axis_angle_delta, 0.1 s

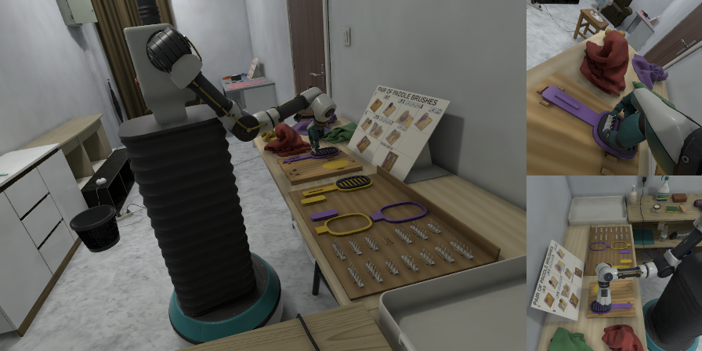R 520 -83 66, 2 2 -100, 20 98 2, 17, tips 15 25 124, 15 69 126, 7 45 62, -10 43 56, -22 42 51. Base. Camera -71 -1140 525, 28 86 -42, 92 -36 -14

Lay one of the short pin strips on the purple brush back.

position: 0.1 0.1 -0.2; gripper: 0.2; thumb: 0.1 1.4 -0.3; index: 0.2 -1.4 -0.4; middle: 0.0 -0.1 0.1; ring: 0.0 0.0 0.0; little: 0.0 0.0 0.0
base: 0.0 0.0 0.0
